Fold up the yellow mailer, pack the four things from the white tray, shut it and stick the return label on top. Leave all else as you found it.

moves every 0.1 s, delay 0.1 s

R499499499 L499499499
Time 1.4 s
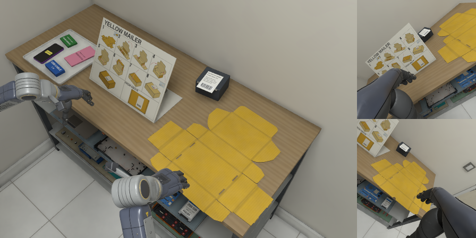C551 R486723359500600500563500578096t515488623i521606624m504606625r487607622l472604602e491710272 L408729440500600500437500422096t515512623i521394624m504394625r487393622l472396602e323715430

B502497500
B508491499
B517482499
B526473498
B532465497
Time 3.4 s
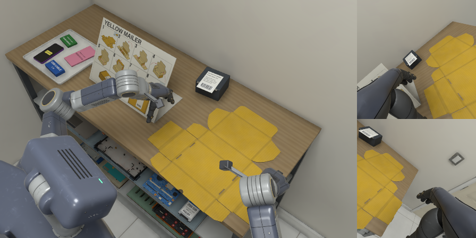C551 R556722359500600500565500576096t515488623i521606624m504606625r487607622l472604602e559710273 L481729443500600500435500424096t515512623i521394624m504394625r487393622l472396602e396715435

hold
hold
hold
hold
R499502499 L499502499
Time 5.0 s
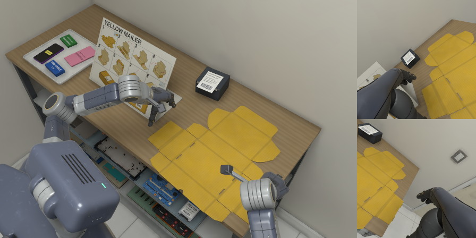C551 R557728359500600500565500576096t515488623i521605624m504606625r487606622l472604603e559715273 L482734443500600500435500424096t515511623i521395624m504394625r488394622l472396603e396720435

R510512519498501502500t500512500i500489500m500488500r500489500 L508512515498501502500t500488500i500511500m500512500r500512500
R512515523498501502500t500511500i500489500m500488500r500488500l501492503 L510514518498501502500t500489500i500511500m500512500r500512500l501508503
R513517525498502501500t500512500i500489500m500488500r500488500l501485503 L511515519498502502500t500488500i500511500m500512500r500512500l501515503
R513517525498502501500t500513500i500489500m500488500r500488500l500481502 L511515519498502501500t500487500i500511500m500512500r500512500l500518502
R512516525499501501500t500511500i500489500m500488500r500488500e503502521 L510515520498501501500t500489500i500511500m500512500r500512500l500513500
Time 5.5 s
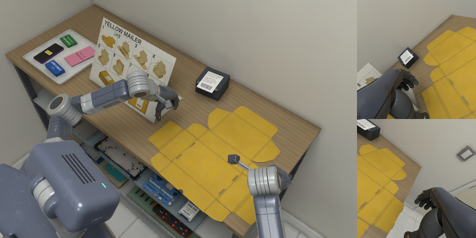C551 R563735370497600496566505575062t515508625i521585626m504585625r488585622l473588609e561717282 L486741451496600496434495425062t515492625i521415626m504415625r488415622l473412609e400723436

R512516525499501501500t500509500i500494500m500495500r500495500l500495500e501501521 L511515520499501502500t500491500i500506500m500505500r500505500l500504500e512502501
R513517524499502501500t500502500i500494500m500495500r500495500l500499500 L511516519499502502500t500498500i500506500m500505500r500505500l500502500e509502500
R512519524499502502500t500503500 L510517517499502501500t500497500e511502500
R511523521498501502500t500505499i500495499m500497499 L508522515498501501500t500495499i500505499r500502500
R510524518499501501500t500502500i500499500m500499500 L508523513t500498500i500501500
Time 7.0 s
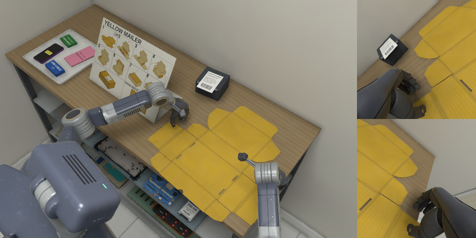C551 R575777392491599491569513571036t515521624i521572626m504572625r488573622l472575609e560733299 L496777468492599491431488429036t515479625i521428626m504428625r488427622l472425609e407738433

L499499499
hold
hold
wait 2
R498499499 L499498498
hold
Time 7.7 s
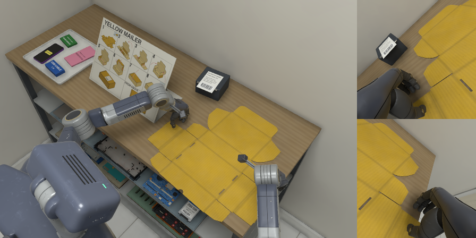C551 R575778392491599491569512571036t515521624i521572626m504572625r488573622l472575609e560734299 L496778468492599491431488429036t515479625i521428626m504428625r488427622l472425609e407739433

R499499499
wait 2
R499507499 L498508498e499501500
R498513497 L496516496
R493512493 L489513489
R488505488 L483504482500499500500
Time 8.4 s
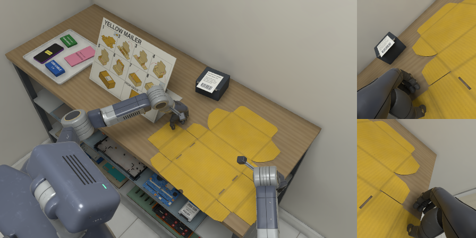C551 R574781392491599491569512571036t515521624i521572626m504572625r488573622l472575609e559736298 L496781467492599491431488429036t515479625i521428626m504428625r488427622l472425609e406740432

R483502482500499500500e499504484 L476502475500498500500
R480502477499497500500e499503480 L473502471500497501500
R478502475499497500500e498504479 L472502470499497501500
R477502475499497501500e497505479 L473502470499497501500
R479502477499497501500e497504481 L474502472i500501499
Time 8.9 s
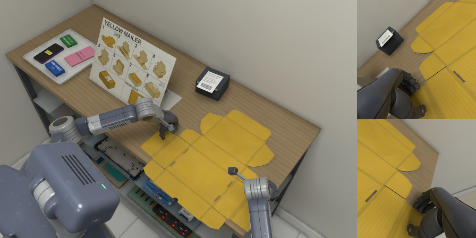C551 R566782383493599492567511573037t515521624i521573626m504572625r488573622l472575609e559738289 L484782454493599492433489426037t515479625i521427626m504427625r488427622l472425609e394745429

R482502481499497501500i500499499 L477502476499498501500
R488502488 L486502486
L495501494i500501500
hold
hold
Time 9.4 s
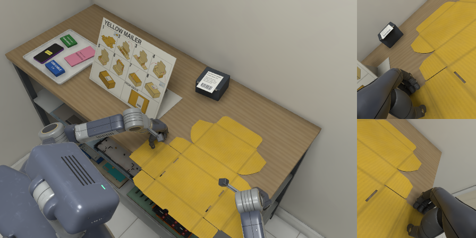C551 R559782375492599492564511576036t515521625i521572625m504572625r488573622l472575609e557740282 L476782445493599492436489424036t515479625i521428625m504427625r488427622l472425609e386749426

R499486500t500505500i500498501m500496500r500495500l500495500 L500487500t500504500i500496501m500495500r500496500l500496500
R497473502501500499500t500512500i500490501m500489500r500488500l500487500 L503473502t500505500i500494501m500493500r500495500l500495500e509481511
R481473502504500496500t500512500i500489500m500488500r500488500l500487500 L514468509499501501500i500495500m500495500
R462482501507500493500i500490500r500495500 L524472515m500499500
R453491501510500492500t501509497i500495498m500498499r500495500l501496500e499504507 L534481518499501501500
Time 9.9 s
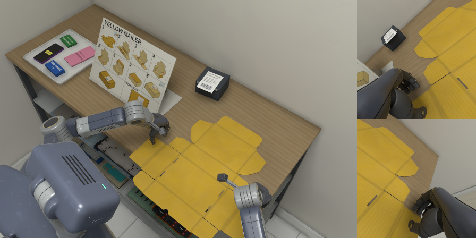C551 R556774376494600494564508576017t515531625i521564626m504563625r487563622l472564609e559737283 L478773447492599491435487425046t515483625i521423626m504422625r488423622l472420609e390742429

R450496500511500491500t500502500i500497500m500497500l501498500e499506511 L539490520499502501500
R449498499510500491500t500507498i500496499m500498499e499509520 L541494522499502501500
R448498500510500492500t502517493i499490497m500495498l500499500e499510530 L541494522499502501500
R449498500510500492500t500501500i500499500m500499500 L541495522499502501500
R449498499510500491500t501507498i500496499m500497500 L541495522499502501500
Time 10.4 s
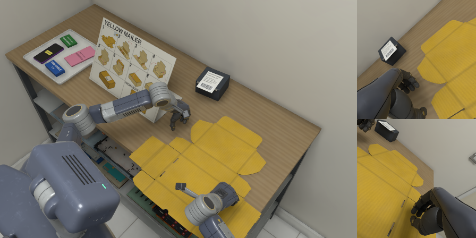C551 R530771377511599513564483575000t516543622i521555624m504557624r488558622l473560609e558740292 L499767458489599488433483427046t515484625i521422625m504422625r488422622l472420609e412733434

R450502498509500491500t499493503i501502501m500501501 L541494522499502501500
R453507496508500493500t500502500i500498500m500499500 L540494522500502501500
R466516492506500496500t499493502i500502501m500502501e484512535 L535495520500502501500
R481523490m500501501 L529496516500502500500
R492516492500500499500 L516497508
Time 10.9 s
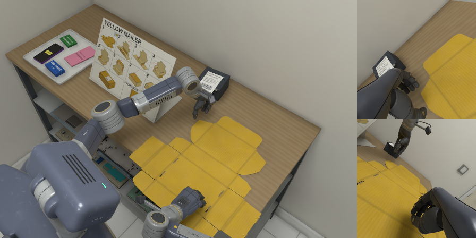C551 R506774376524593529560463571000t515542623i521555625m504556625r488558622l473559609e550748318 L521764470485598485431479431046t515484625i521422625m504422625r488422622l472420609e439723429

Rt500498501 L505499502
hold
R499500500
hold
hold
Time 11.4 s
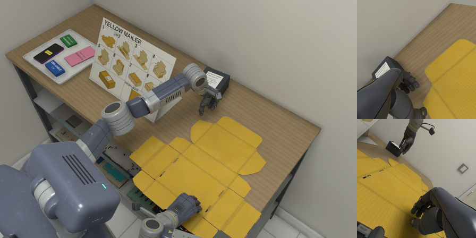C551 R504778374524593529560462571006t515536625i521557625m504557625r488558622l473559609e549749319 L525764473485598485430479431046t515484625i521422625m504422625r488422622l472420609e446720425

R500500499
R500500499
hold
hold
R499508499
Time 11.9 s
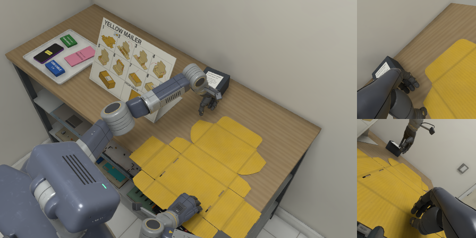C551 R504778374524593529560462571006t515536625i521557625m504557625r488558622l473559609e549749318 L525764473485598485430479431046t515484625i521422625m504422625r488422622l472420609e446720425

R498516499
R498518499
R499516499t501500500
R501514500
R501513500t501498500 L498499498
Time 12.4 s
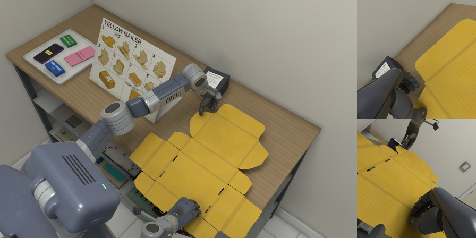C551 R504786374524593529560462571004t515538624i521557625m504557625r488558622l473559609e549751317 L525764473485598485430479431046t515484625i521422625m504422625r488422622l472420609e446720425

R500509500 L494501493
Re502497500 L489504488e481508510
L486505485
R501502502 L487504486
R506493508502500498500t500501500 L492502490501500499500
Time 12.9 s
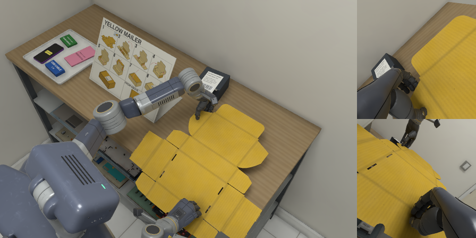C551 R504788374525592529560462570005t515536624i521556625m504556625r488558622l473559609e549751316 L521765467486598486430480431047t515484625i521422625m504422625r488422622l472420609e439723429

R514483516506500495500 L496499495502500498500
R523480525508500493500i500504502m500502501 L498498497504500497500
R526483530508500492500i500501500e511480499 L498497497505500496500i500502500
R521491525508500493500e507485501 L497496497505500496500
R513500516508500494500e503493501 L497497497504500496500
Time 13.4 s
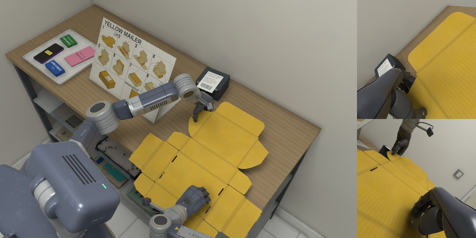C551 R514780386534586539555448565005t515537624i521557626m504557625r488558622l473559609e553745316 L519765466491599492430488430047t515484625i521421625m504422625r488422622l472420609e431727431

R508509508507500494500 L498498497503500497500i500503500
R504513503505500495500t499498501 L499498498503500497500
R502511501503500497500t499495502
Rt499491503 Li501502500
Rt499488504
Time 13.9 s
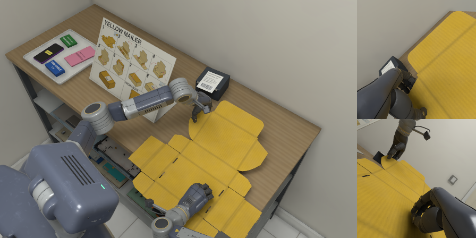C551 R517782389540578548551438560000t516546622i521558625m504557625r488558622l473559609e553744317 L519764465495600497429495429047t515484625i521422625m504422625r488422622l472420609e427729432

Rt498486504 L500499499
Rt498484504
Rt498482505
R501506500t498481505 L497495497i500502500
R501508500t498480505 L489485489501500499500
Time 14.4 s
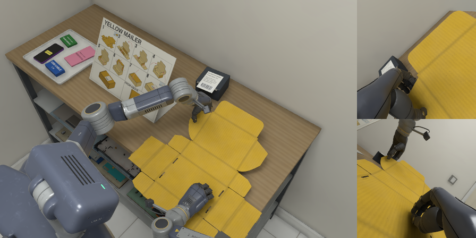C551 R517782389540578548551438560000t516544622i521558625m504557625r488558622l473559609e553744317 L518764465495600497429494429047t515484625i522422625m504422625r488422622l472420609e427729432

R501510500t498479504 L481474480e480493506
Rt498477504 L475467473501500498500e475489507
Rt498476505 L472467469501500498500i499504500
R501508500t498474505 L471470466501500498500i499506500
Rt498473505 L470474464501501498500
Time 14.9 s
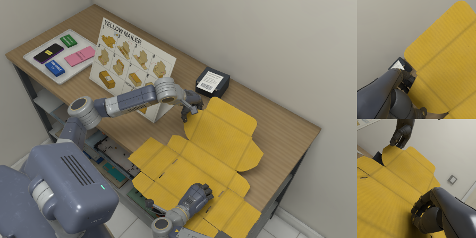C551 R517782389540578549551437559000t515544622i521557625m504557625r488558622l473559609e553744317 L507749453500600500430500429048t515484625i521420625m504422625r488422622l472420609e416725435

Rt498471505 L467480462502503498500i500506500e472497502
Rt498470505 L465485461503505497500
Rt498469505 L464492461503508497500
Rt498467505 L464499461502511497500
Rt498466504 L463506461502513497500e464519491
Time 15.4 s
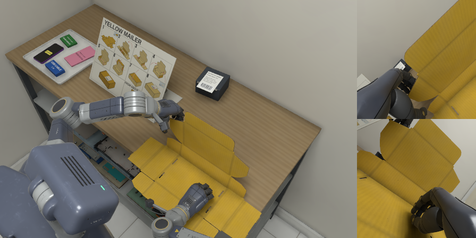C551 R517782390540578549551437559000t515543623i521557625m504557625r488558622l473559609e553744317 L489740432506600506424508436046t515484625i521424626m504422625r488422622l472420609e401726435

Rt498466504 L464513462502514497500i500502499e461523487
Rt498465504 L466520464502513497500e460530482
L468525467501513497500e460536475
Rt498465504 L473527472501512498500i500501500
Rt498464503 L484520482500508499500
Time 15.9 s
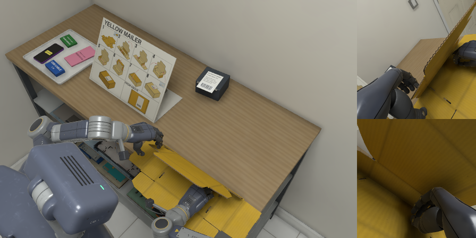C551 R517781390540577549550437559001t515541623i521557625m504557625r488558622l473559609e553744317 L470750413514599507411516457046t515484625i521424625m504422625r488422622l472420609e380741427

L502501501499500500500
Rt499465503 L518484517499494502500i500501500
L527475526499490503500
R500511498 L531474530498489504500i500499500e538462526
L533478533498488503500e538466519
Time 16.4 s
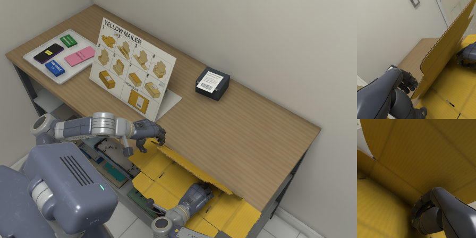C551 R517782390540577549551437559002t516540623i521557625m504557625r488558622l473559609e553744317 L476746419512599507414514451046t515484625i521424625m504422625r488422622l472420609e382740428

L534483534498488503500e536473514
Rt498465504 L535489536498489503500i500499500e534478510
L535492537499490502500e533482506
Rt498464504 L534492537500490501500e529485504
R499508498 L528489533502492498500e523487502
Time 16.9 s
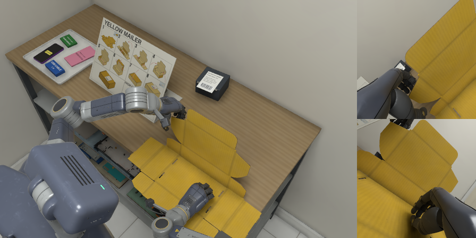C551 R517782390540577549551437559002t516541623i521557625m504557625r488558622l473559609e553744316 L494738438505600504425506434047t515484625i521422625m504422625r488422622l472420609e402725436

R498499497t498464504 L514483523506495493500
R496490495t498464503e501495502 L498479512511498489500
R494484493e501492503 L479482498513501488500
R494484494t497476500 L468489489512503488500
R496490496t498490500 L468494488510503489500
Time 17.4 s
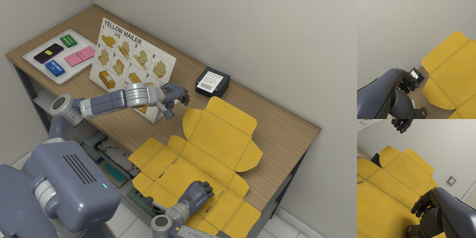C551 R516776388540578547551438560030t514513626i521557625m504557625r488558622l473559609e553742317 L495730446520596519431527433047t515484625i521422625m504422625r488422622l472420609e401723436

Rt500513501 L476496490508502491500
Rt501526499 L488498494
Rt502525498 L497500498501501499500
Rt501516497 L500500499
hold
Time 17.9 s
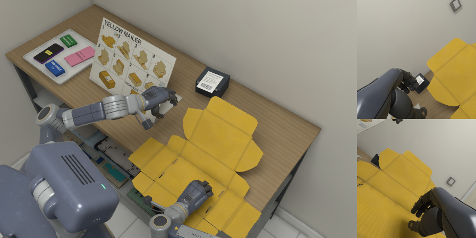C551 R516775388540579547551438560011t515532625i521557625m504557625r488558622l473559609e553742317 L487728443530591527432541439047t515484625i521422625m504422625r488422622l472420609e388732432

Rt500503499
hold
R499499499
L500500499
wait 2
B498500500
B488500501
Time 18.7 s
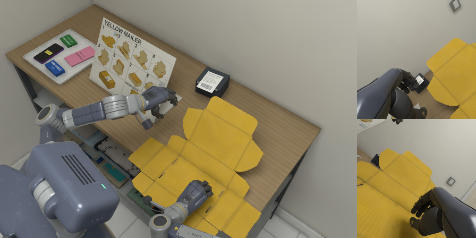C551 R516774388540579547551438560006t515536624i521557625m504557625r488558622l473559609e553742318 L487728443530591527432541439047t515484625i521422625m504422625r488422622l472420609e388732432

B473499501
B459498502
B450498503
B447498503
B451498503
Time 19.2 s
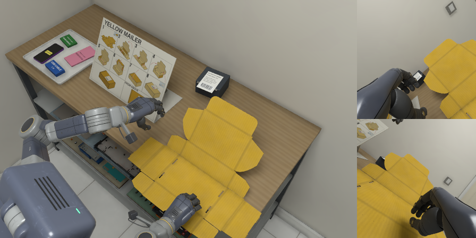C551 R505774376540579548550438560006t515536624i521557625m504557625r488558622l473559609e543742306 L476728430530591527433541438047t515484625i521422625m504422625r488422622l472420609e377731419

B462498502
B477499501
hold
hold
hold
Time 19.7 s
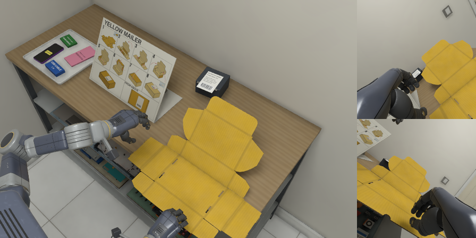C551 R494774362539578548550438560006t515536624i521557625m504557625r488558622l473559609e533742293 L465728417530591528433541438047t515484625i521422625m504422625r488422622l472420609e366732405

hold
hold
hold
hold
hold
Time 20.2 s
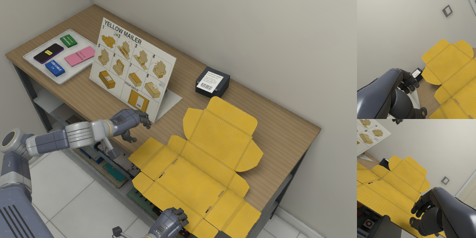C551 R494774363539579548550438561006t515536624i521557625m504557625r488558622l473559609e533742293 L465728417530591528433541438047t515484625i521422625m504422625r488422622l472420609e366732406

hold
hold
R507498508495498503500t500493500i500507500m500508500r500508500l500508500 L500504493501501499500
R516498518490495506500t500484500i500516500m500512499r500511499l500513500 L501510489
R522497524488493508500t500477500i500522500m500517499r500522500l500521500e514475480 L502516485501501498500
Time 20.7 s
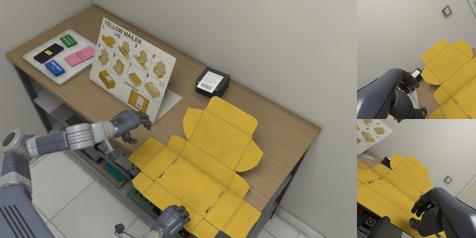C551 R497774366536582544550443565014t515533624i521561625m504561625r487562622l472564609e534741292 L465730416531591528433542439047t515484625i521422625m504422625r488422622l472420609e366732405

R524497527487493509500t500478500i500522500m500518500r500519500l499519501e512472485 L503519483502502498500
R524496528486493510500m500517501l501513500e509473490 L503520482502503498500
R523496528486492510500t500493500r500508500e506474495 L503520481502503498500
R522495527486490509500r500505500l501504499 L503521480502502498500
R520496525488489508500m500502500 L503521481501502498500
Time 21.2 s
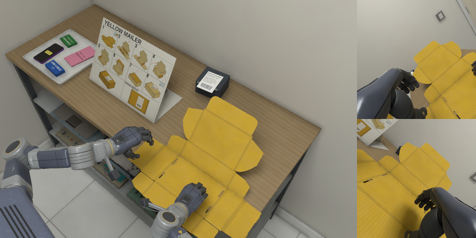C551 R508774380516596524547471583063t515508624i521586625m504585626r487585622l473586610e539727286 L467740407535589530432546443047t515484625i521422625m504422625r488422622l472420609e365741402

R514497519491486506500 L503521481501502498500
R508498513494483503500 L502521481502503498500e498518489
R505498508497482501500 L502520480502503497500e496518488
R502500505498482500500 L503520480502502497500e497519488
R502500504498481499500 L503521481502502498500
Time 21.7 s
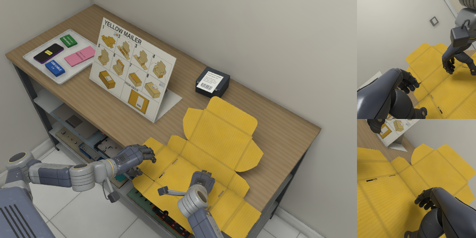C551 R514773388505599513523486596065t515507624i521586625m504586626r487587622l473589609e540719285 L469752397541586531432551447047t515484625i521422625m504422625r488422622l472420609e364752397

R502500504498481499500 L503521481502503498500
R502500505498482500500 L503521481501503498500
R501500505497482500500 L503521481501502498500
R501500505497481499500 L503521481502502498500
R501500505498481499500 L502522482502502498500
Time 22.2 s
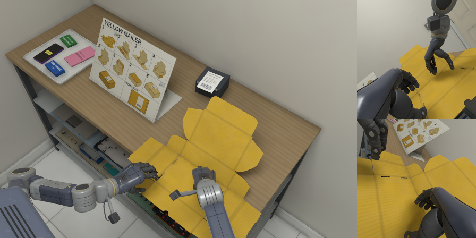C551 R515774391502600509488491599065t515507624i521586625m504586626r487587622l473589609e540718285 L471763387545583532432555452047t515484625i521422625m504422625r488422622l472420609e362763388

R501500505498481500500 L502523483502502497500e492510486
R501500504497481500500 L502523485502502496500e490508487
R501501505497481499500 L502525490503502496500e487507485
R501500505497481499500 L501527495503501495500
R501500505497481499500 L501525500503501495500
